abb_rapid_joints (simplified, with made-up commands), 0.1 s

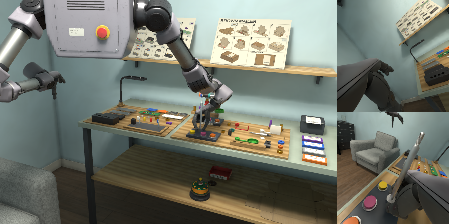R joints 24 29 52 63 -100 -89, 392 -425 831, -32 7 -95, 22 97 -1, 19, tips 16 30 124, 22 65 125, 5 63 125, -11 40 62, -27 38 56. L joints -44 21 136 -17 -27 34, 339 310 1030, 50 0 -86, -86 0 -50, 96, tips 15 12 123, 26 -105 124, 5 -106 125, -16 -106 122, -40 -102 103. Torso joints 651. Base. Camera -1063 -324 1377, 95 5 -30, 6 -100 2
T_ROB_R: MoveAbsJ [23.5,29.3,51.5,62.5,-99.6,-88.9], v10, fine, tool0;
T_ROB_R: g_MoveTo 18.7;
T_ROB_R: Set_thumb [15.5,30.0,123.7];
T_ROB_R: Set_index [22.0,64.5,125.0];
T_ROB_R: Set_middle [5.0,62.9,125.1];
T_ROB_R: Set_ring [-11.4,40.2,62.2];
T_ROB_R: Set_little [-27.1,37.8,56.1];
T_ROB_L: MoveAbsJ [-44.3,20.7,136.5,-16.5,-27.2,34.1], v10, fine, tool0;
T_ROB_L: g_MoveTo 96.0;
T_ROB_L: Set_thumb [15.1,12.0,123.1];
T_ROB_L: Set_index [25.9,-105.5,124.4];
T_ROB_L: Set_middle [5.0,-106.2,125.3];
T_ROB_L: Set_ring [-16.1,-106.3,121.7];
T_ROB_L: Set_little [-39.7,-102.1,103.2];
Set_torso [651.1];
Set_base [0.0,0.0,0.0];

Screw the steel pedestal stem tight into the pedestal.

T_ROB_R: MoveAbsJ [8.3,36.3,68.8,77.6,-80.4,-62.8], v800, fine, tool0;
T_ROB_R: g_MoveTo 3.6;
T_ROB_R: Set_thumb [15.5,38.3,121.7];
T_ROB_R: Set_index [22.0,58.3,123.9];
T_ROB_R: Set_middle [5.0,57.3,123.5];
T_ROB_R: Set_ring [-11.4,40.2,59.5];
T_ROB_R: Set_little [-27.1,37.8,54.5];
T_ROB_L: MoveAbsJ [-44.3,20.5,136.5,-16.4,-27.3,33.6], v10, fine, tool0;
T_ROB_L: Set_thumb [15.0,12.0,123.1];
T_ROB_L: Set_little [-39.7,-102.0,103.2];
Set_base [0.1,-0.1,0.0];
